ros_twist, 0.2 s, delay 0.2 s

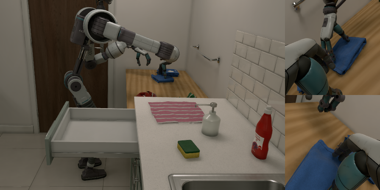R 712 85 851, 0 3 -100, 8 100 3, 111, tips 21 -7 154, 30 123 155, 5 124 155. L 573 238 928, 12 -9 -99, -81 56 -15, 55, tips 22 -20 153, 30 -96 155, 5 -96 155. Base. Camera -419 -2109 1503, 37 87 -33, 93 -38 5

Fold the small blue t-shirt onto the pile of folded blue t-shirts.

right_twist: {linear: {x: -0.002, y: 0.000, z: -0.016}, angular: {x: 0.00, y: 0.00, z: 0.00}}
right_gripper: {position: 0.111}
right_thumb: {thumb_x: 0.000, thumb_y: 0.000, thumb_z: 0.000}
right_index: {index_x: 0.000, index_y: 0.000, index_z: 0.000}
right_middle: {middle_x: 0.000, middle_y: 0.000, middle_z: 0.000}
left_twist: {linear: {x: 0.000, y: 0.000, z: 0.000}, angular: {x: 0.00, y: 0.00, z: 0.00}}
left_gripper: {position: 0.055}
left_thumb: {thumb_x: 0.000, thumb_y: 0.000, thumb_z: 0.000}
left_index: {index_x: 0.000, index_y: 0.000, index_z: 0.000}
left_middle: {middle_x: 0.000, middle_y: 0.000, middle_z: 0.000}
cmd_vel: {linear: {x: 0.000, y: 0.000}, angular: {z: 0.00}}
